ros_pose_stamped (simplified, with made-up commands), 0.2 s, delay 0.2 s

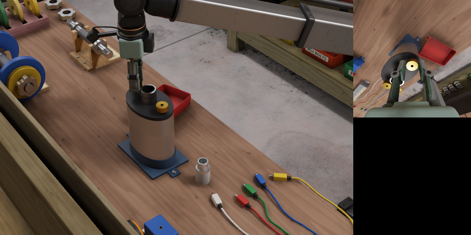R 898 -487 197, 0 0 -100, -67 -74 0, 31. Camera 1491 504 1011, -45 -63 -63, -80 60 -2
pose: {position: {x: 0.8976, y: -0.4871, z: 0.1966}, orientation: {x: -0.932, y: 0.362, z: -0.001, w: 0.001}}
gripper: {position: 0.0314}

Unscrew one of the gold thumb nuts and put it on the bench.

pose: {position: {x: 0.8976, y: -0.4871, z: 0.1966}, orientation: {x: -0.812, y: 0.584, z: -0.001, w: 0.000}}
